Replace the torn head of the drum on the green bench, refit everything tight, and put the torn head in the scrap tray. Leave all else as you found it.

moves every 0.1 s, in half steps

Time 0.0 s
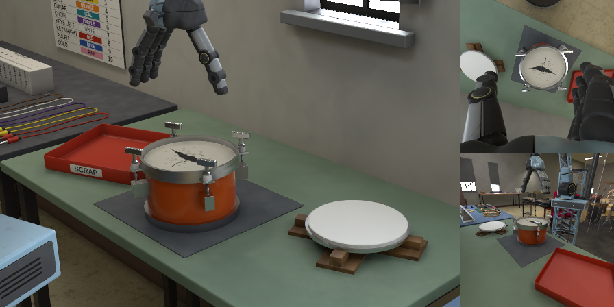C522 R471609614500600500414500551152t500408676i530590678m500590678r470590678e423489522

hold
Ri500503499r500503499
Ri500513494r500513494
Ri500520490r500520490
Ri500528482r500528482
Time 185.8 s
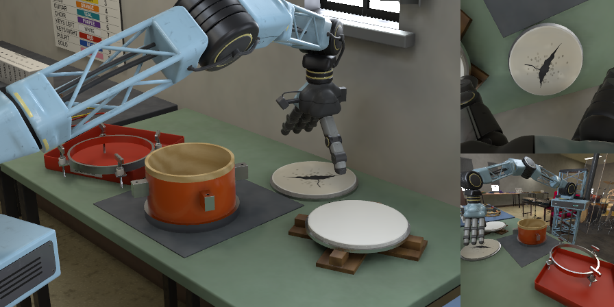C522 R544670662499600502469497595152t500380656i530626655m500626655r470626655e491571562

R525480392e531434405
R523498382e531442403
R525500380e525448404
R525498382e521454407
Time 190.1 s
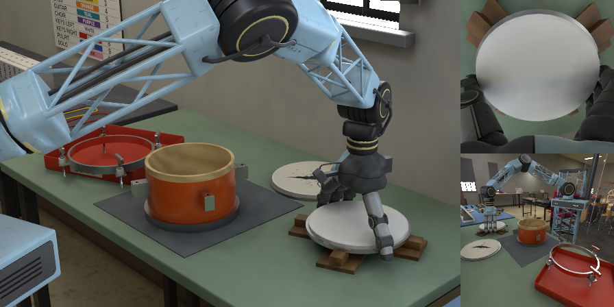C522 R558685595499600502469498595152t500385661i530612663m500616661r470613663e503554513

Rt500519511i500491505r500491505
Rm500491505r500491505
Rt500517510i500491505
R498502502
Rr500491505
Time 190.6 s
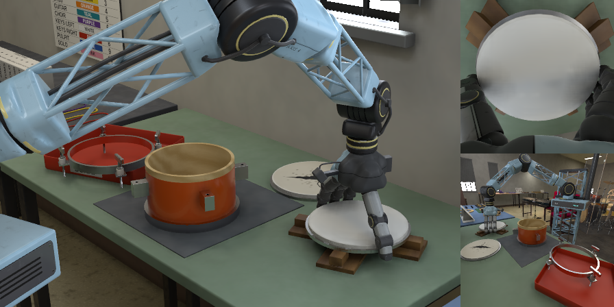C522 R558685596500600502469498595152t500386661i530612664m500616662r470612663e503554513

R499502504
R498500502
R498496502
R498492500
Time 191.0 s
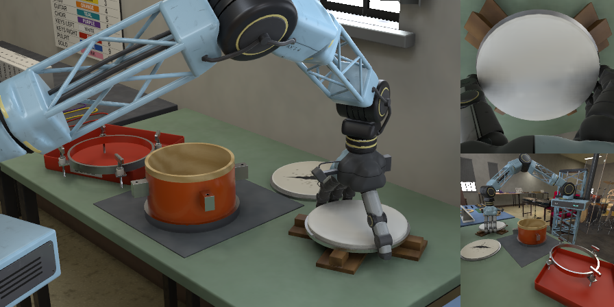C522 R558684596499600502469498595152t500386661i530612664m500616662r470612664e503554514

R500486500
R500482500
R500478500
R500476500
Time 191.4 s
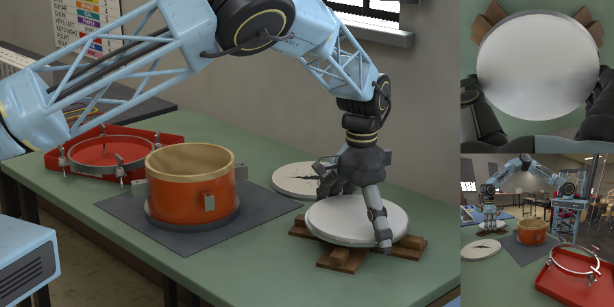C522 R558681596499600502469498595152t500386661i530612664m500615662r470612664e502552513

R500476500t500516509i500491505
R500480500
R500488500
R500494500
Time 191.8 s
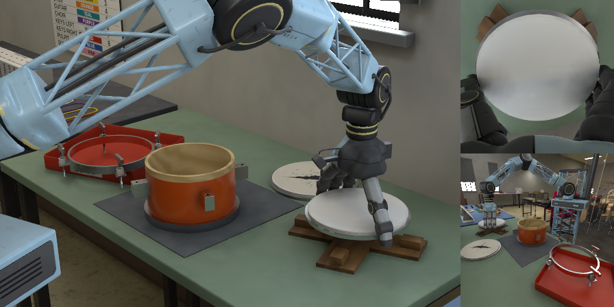C522 R558678596499600502469498595152t500386661i530611664m500615662r470612664e501550512

hold
hold
R500490500
R500480500
R500466500e494488491
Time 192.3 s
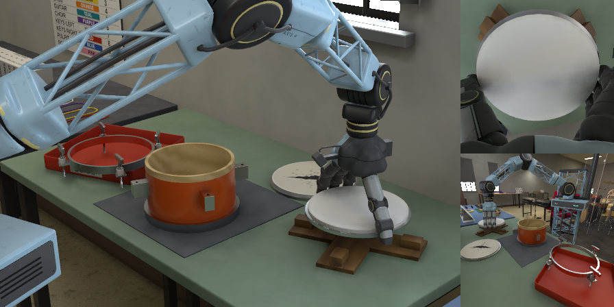C522 R558676596499600502469498595152t500386661i530611664m500615662r470612664e501549512

R500458500
R500446500
R496434503
R485422505500494500500t500515509m500492506r500490506
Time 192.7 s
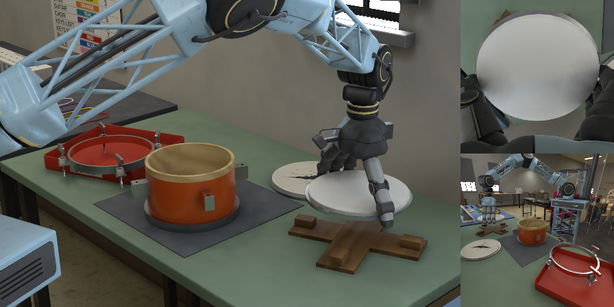C522 R558666596500600502469498595152t500386661i530611664m500615662r470612664e498544510

R472420511500488500500
R441434523500476500500e476460492
R415456536498466502500
R400482541498460502500
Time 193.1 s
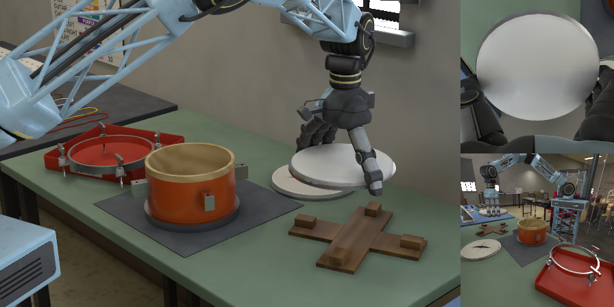C522 R550653600500600502458498591152t500386661i530611664m500616662r470612664e493536509

R398494543500460500500
R398502541500460500500e486482513
R400502543500458502500e490488514
R400502543500460502500e491492518
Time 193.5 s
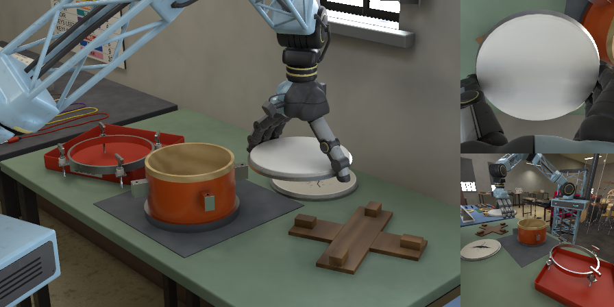C522 R528652609499600502432498573152t500386661i530611664m500616662r470612664e490531512

R402502541500462502500t500514509i500490506e490492520
R411502535500464500500e491494520
R423502533500468500500e493496520
R434502528500474502500
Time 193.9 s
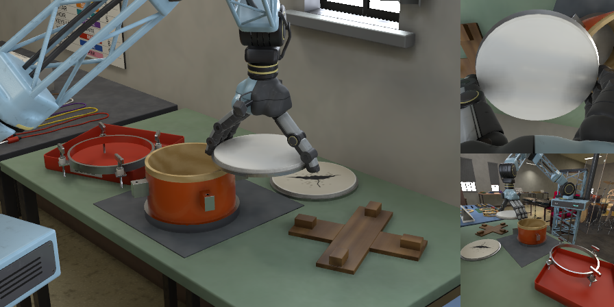C522 R511653616499600501417498555152t500385661i530611665m500615663r470611664e488529516

R440500525500478502500
R455500519500482502500
R464500515500484500500
R476500511500490500500
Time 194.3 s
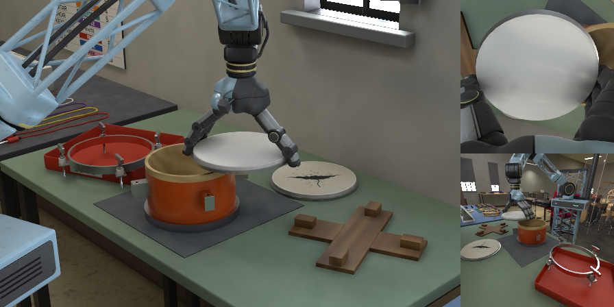C522 R500653621498600501409498541152t500385661i530610665m500615663r470611664e486529519

R483500507500494500500i500492505m500493504r500492505
R492500503
R498500500500498502500
R500498500
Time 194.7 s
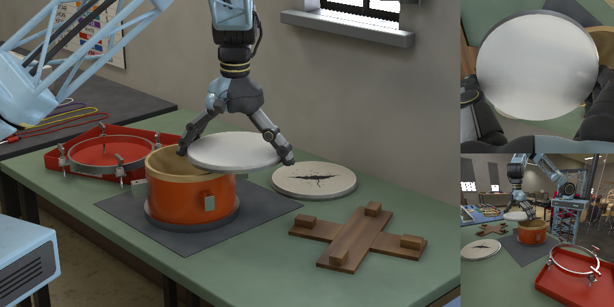C522 R497653622498600501408498538152t500385661i530611665m500615662r470611664e486529520

hold
hold
R492500503
R483500507
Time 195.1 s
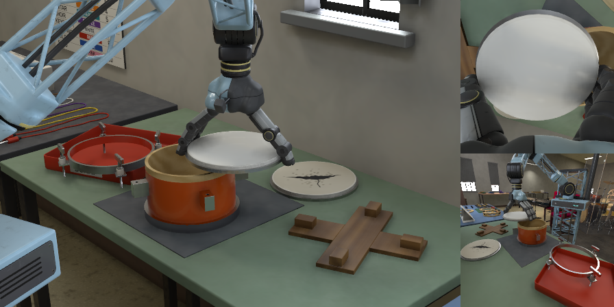C522 R497653622497600501408497538152t500386661i530611665m500615662r470611664e486529520

R472500511
R464498515
R455498519e489494518
R445498522e488494523
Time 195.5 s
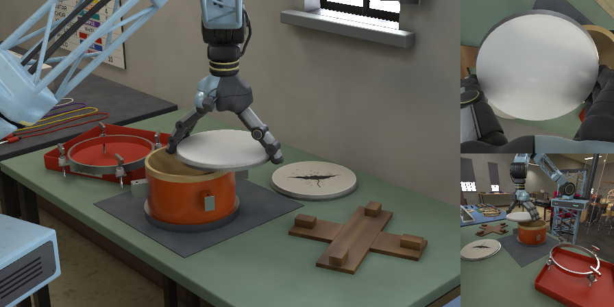C522 R492653624497600501408497538152t500386661i530611665m500615662r470611664e484528523

R437500524e485494527
R434500526e481492532
R438502526e483494530
R447504522e487496527
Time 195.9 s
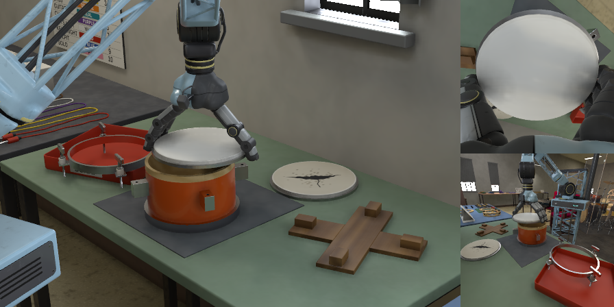C522 R478653630498600501408498538152t500386661i530611665m500615662r470611664e481526529

R464512513e494502521
R479520508e501508516
R492522503e506510509
R498516500e505508505
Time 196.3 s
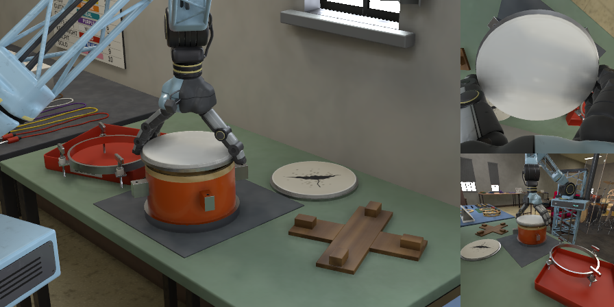C522 R473657632498600501408497538152t500386661i530611665m500615662r470611664e481527532

R500512500e503506504
R500510500e503506504
R500512500e503506504
R500512498e503504504
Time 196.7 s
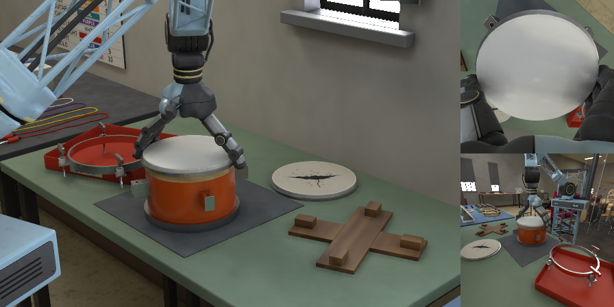C522 R473659632497600501408497538152t500386661i530611665m500615662r470611664e481529533

R500512498e503506506
R500512500e503506506
R500512500e503506506
R500510500e503506504
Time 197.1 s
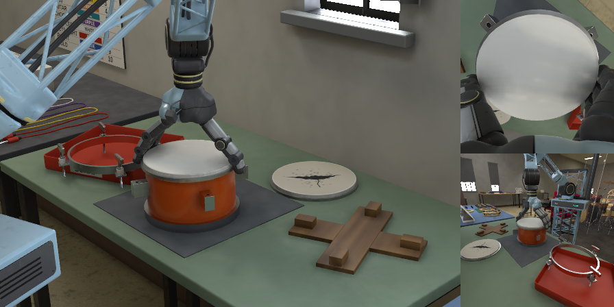C522 R473662632497600501408497538152t500386661i530611665m500615662r470611664e482530534

R500506500e502504502
Re500502502
R500502500500500500500
hold
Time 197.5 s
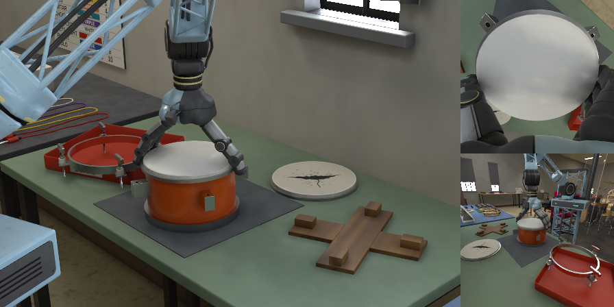C522 R473662632498600501408498538152t500385661i530611665m500615662r470612664e482530534

hold
Rt500507505i500495503m500497502r500495503
Rt500501500i500500501m500500501r500500501
Rt500499500i500501500m500501500r500501500
Rt500499499i500501499m500501499
Rt500499499i500500499r500501500
Rt500499499i500501498r500501499
Rt500496496i500504497r500503498
Rt500496495i500504497
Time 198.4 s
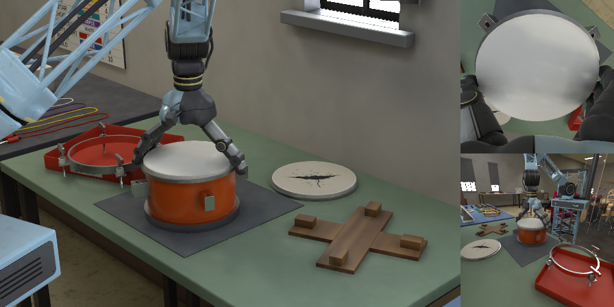C522 R473663632498600501408498538152t500382658i530614662m500617661r470615662e482530534

Rt500497496
Rt500499499i500502499
hold
Ri500502499
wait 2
Ri500500501m500500501r500502499
hold
Ri500501501m500500501r500502499
Ri500502499m500502499r500502499
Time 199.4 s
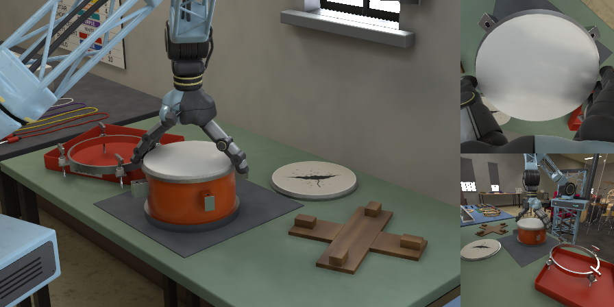C522 R473662632498600501408498538152t500380656i530618661m500618661r470619660e482530534

Ri500504498m500503498r500503499
Ri500505496m500503498r500503498
Ri500505496m500503498r500504497
Ri500505496m500503498r500504496
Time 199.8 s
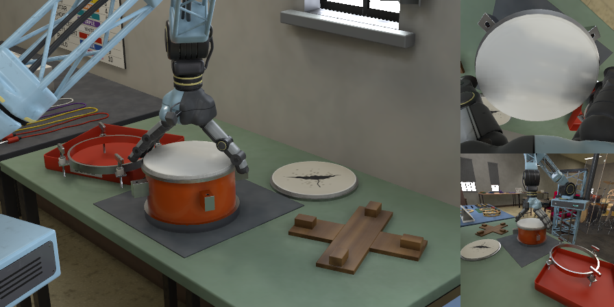C522 R473663632498600501408498538152t500380656i530623658m500621659r470622659e482530534

Rm500503498r500504497
Rm500503498
Rm500503497
Rm500502498
hold
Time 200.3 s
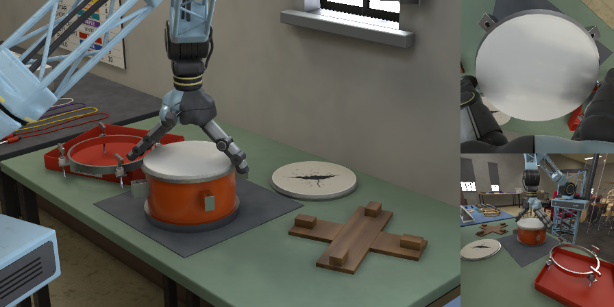C522 R473663632498600501408498538152t500380656i530627655m500626656r470627655e482530534

hold
R504500497
R506496497
R504490497
R500480500
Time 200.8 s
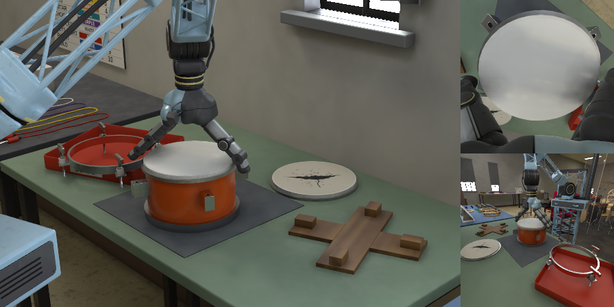C522 R473662631498600501408497538152t500380656i530627655m500626655r470626655e482530534

R498468500
R500454500
R500438500e488476478
R500436500e488478478
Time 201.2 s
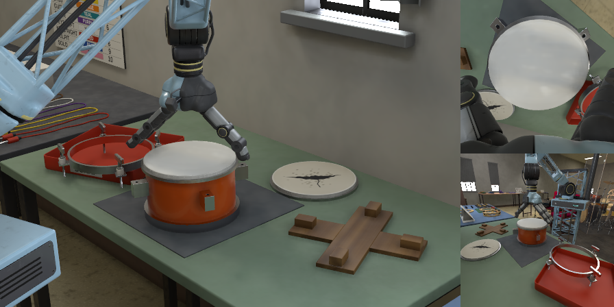C522 R473653632498600501408498538152t500380656i530627655m500626655r470626655e479526531

R500442500e489480482
R498460500
R494476503
R494488503
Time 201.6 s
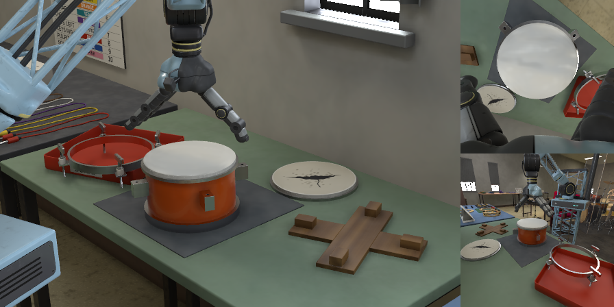C522 R473644632498600501408498538152t500380656i530627655m500626655r470626655e477522528

hold
hold
hold
R495500505500504498500t500502502i500490506m500491506r500490506
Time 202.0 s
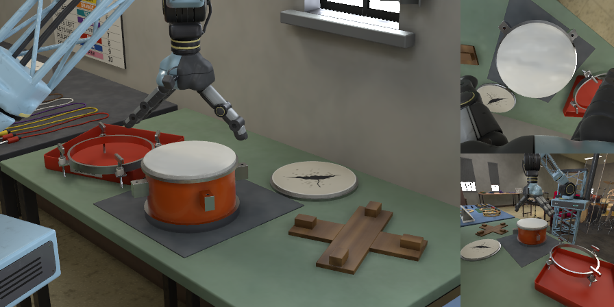C522 R472644632498600501408498538152t500380656i530627655m500626655r470626655e477522528

R488500512499510496500t500506505i500486508m500487508r500486508
R480500522497516496500t500509508i500484509m500485509r500485508
R474500527498522498500t500511510i500488507m500487508r500488507
R468500534500528500500t500512510i500490507m500489508r500490507
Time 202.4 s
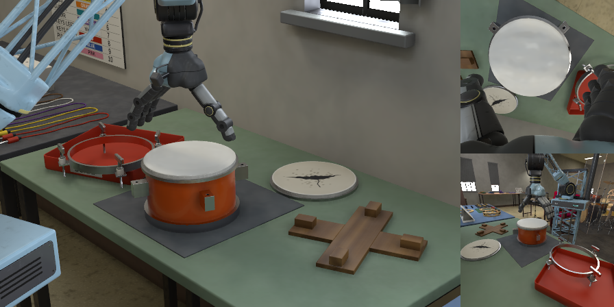C522 R468644636500600500413500550152t500388664i530608666m500609666r470608666e474521533

R465500541500532500500t500512509i500490507m500490507r500490507
R458500548500536500500t500513508i500489507m500490507r500489507
R455500551500540500500t500513508i500488507m500489507r500489507e473502550
R453498551502542498500t500513506i500489506m500488506r500489506e470502548
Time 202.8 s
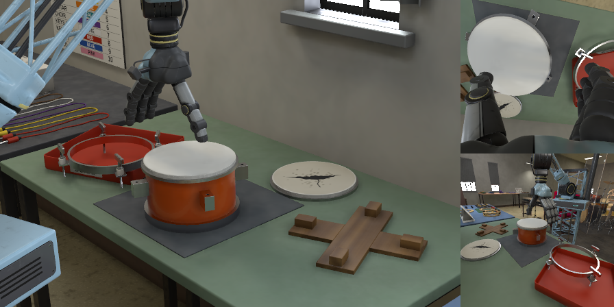C522 R460644646500600499429500571152t500402673i530596675m500597675r470596675e468521543

R455498551502542500500t500511504i500490504m500488504r500489504e470502548
R455500553502540500500t500509502i500491503m500488503r500489503e466502549
R455500551500540500500t500503500i500492501m500493501e466504549
R453500551500540500500i500494500m500496500r500495500
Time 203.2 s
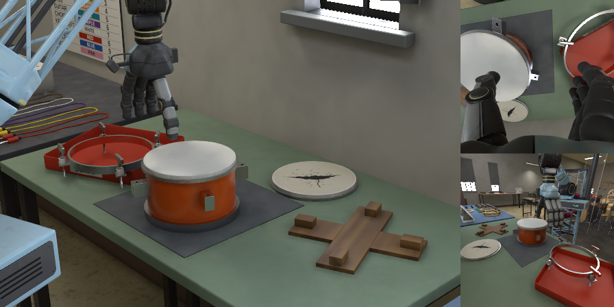C522 R451644656500600499452500588148t500412676i530584678m500584678r470584678e462521553

R453500551500540500500t500500499i500497500m500498500
R455500551502540500500t500504500
R453500551502540500500t500505502i500497501m500497501r500498501
R455498551502540500500t500501500i500499500m500499500r500501500
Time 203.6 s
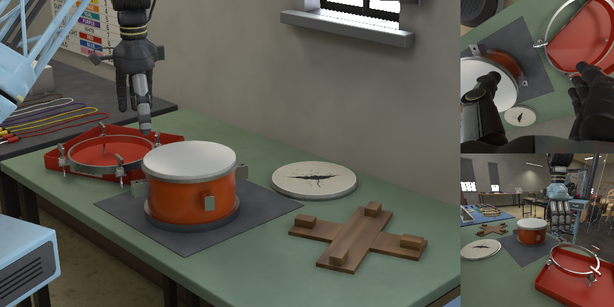C522 R443644665500600500475500597145t500414676i530582678m500582678r470582678e454523563

R453498553500540500500t500501500m500500499
R455498553500540500500i500501500m500501500r500501500e468516545
R455500551502540500500i500501500m500501500e467518543
R455502551502540500500
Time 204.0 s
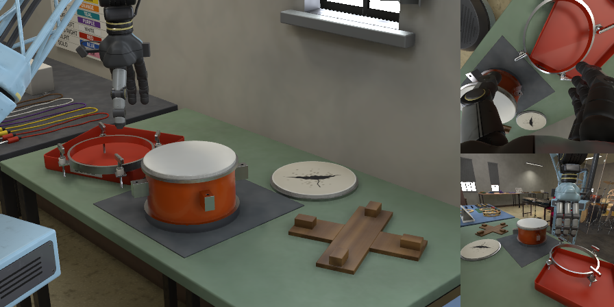C522 R433644677500600500507500600144t500415676i530582678m500582678r470583678e447526572

R453504551502542500500
R453508553502540500500
R456514549502538500500
R463530541500534500500
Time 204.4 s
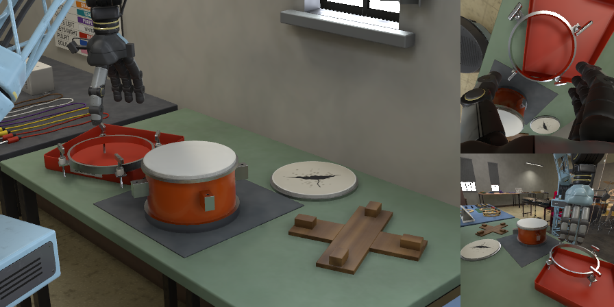C522 R424646688500600500535500594143t500416676i530582678m500582678r470583678e439530581

R470544534500528500500
R482552522500518500500
R490548512502508500500
R495534505
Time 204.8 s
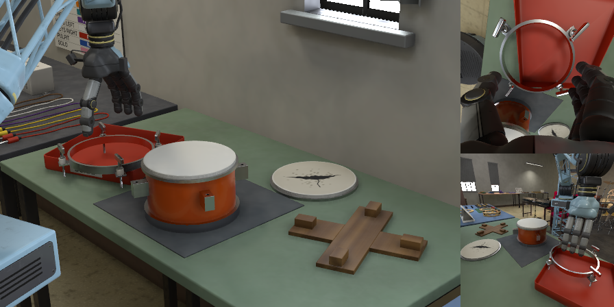C522 R420656692500600499545500589143t500416676i530582678m500582678r470583678e435536588

R498520500
R500508500
hold
hold
hold
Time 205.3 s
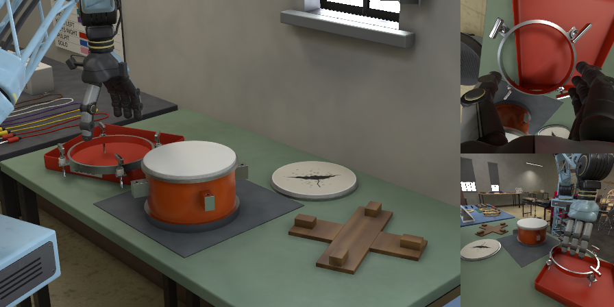C522 R420657692500600500545500589143t500416676i530582678m500582678r470583678e435537589

R502506498502502500500e508502499
R502516498
R500526498502500500500
R498532500
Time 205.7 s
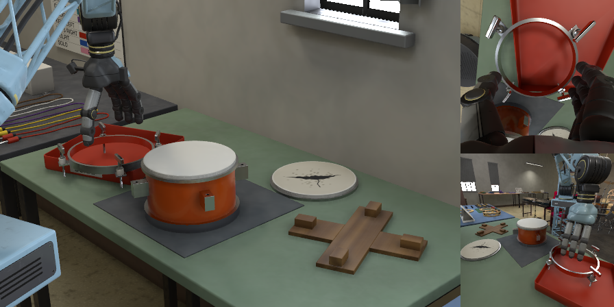C522 R420661692500600501545499589143t500416676i530582678m500582678r470583678e436538589

R498540500
R502548498
R500548498
R500542500
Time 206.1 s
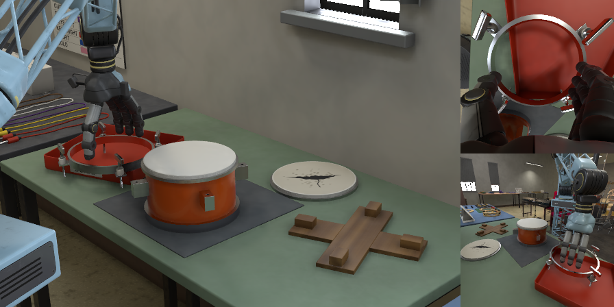C522 R420670691500600501545499589143t500416676i530582678m500582678r470583678e436542592

R500534500
R500530500
R500520500
R500514498
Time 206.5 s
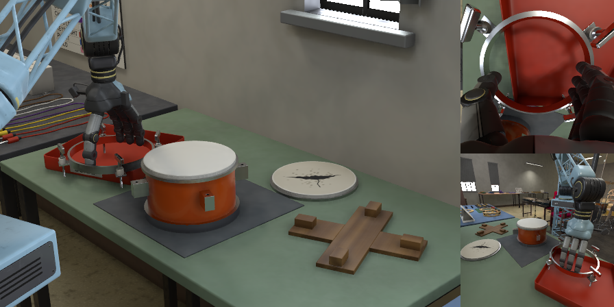C522 R420675692500600501545499589143t500416676i530582678m500582678r470583678e436545594

hold
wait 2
Rt500496501i500502501m500504500r500504500
Rt500492499i500510497r500510497
Rt500492499i500510497r500511497
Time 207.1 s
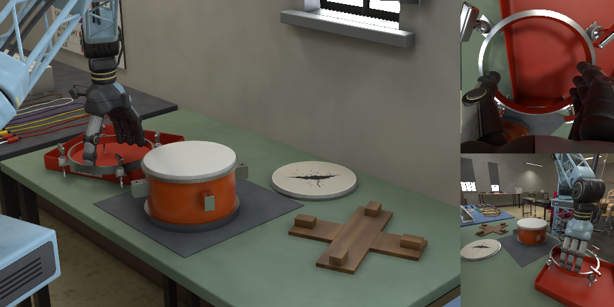C522 R420676691500600501545499589151t500412676i530585678m500586678r470586678e436545594

Rt500490496i500511496r500513495
Rt500489495i500512495r500517492
Rt500486493i500515493r500518491
Rt500483491i500518491r500518491
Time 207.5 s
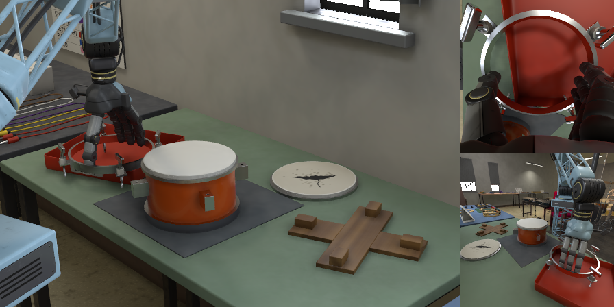C522 R420676691500600501545500589149t500414677i530589677m500587678r470588677e436545594

Rt500480489i500518491r500518491
Rt500477488i500518491r500518491
Rt500476488r500518491
R500500500
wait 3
R500498500
R500496500
R500492500
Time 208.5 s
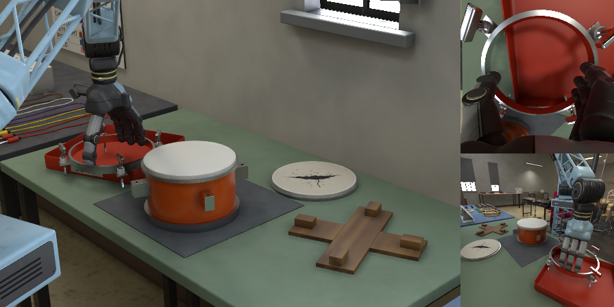C522 R420676691500600501545500589149t500414676i530590676m500587678r470589676e436546594

R500486500
R500480500
R500476500
R500470500e504488491
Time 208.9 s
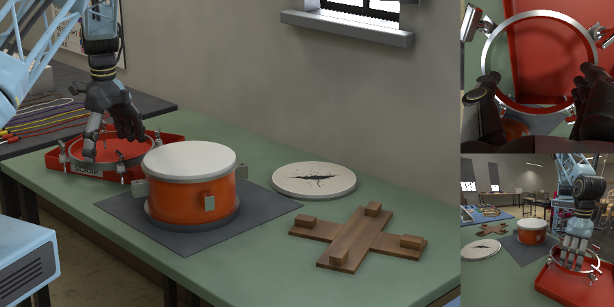C522 R420674692500600501545499589149t500414676i530590676m500587678r470589676e436544593

R500464500
R500462500
R500466498
R500472498
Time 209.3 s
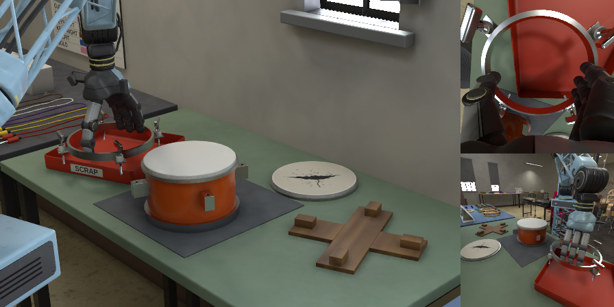C522 R419667692500600501545499589149t500414676i530590676m500587678r470589676e436541591

R502478500
R500482500
R500490500
hold
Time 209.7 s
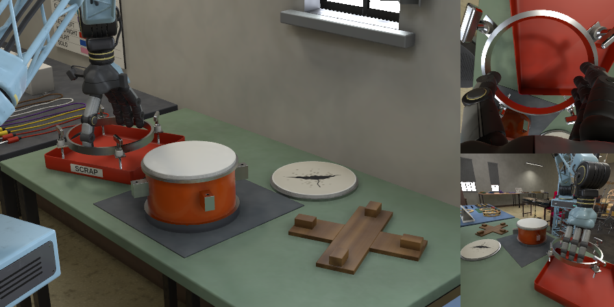C522 R420664692500600501545499589149t500414676i530590676m500587678r470589676e436539590

hold
R500492500
R500486500
R500476500
R502472498498498500500
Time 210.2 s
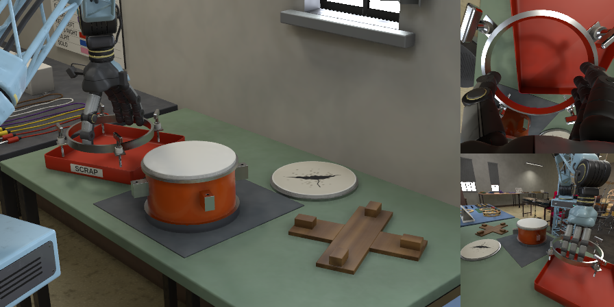C522 R420662692500600501545499589149t500414676i530590676m500586678r470589676e436539590

R502462498
R502454498500500500500
R502444498
R505438493
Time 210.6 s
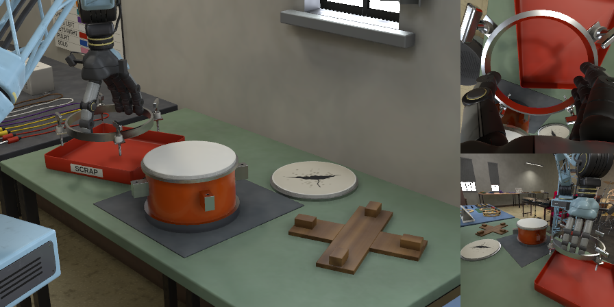C522 R420655691500600501545499590149t500414676i530590676m500586678r470589676e435535587

R514442485e509472474
R520448476
R528458466
R535464459
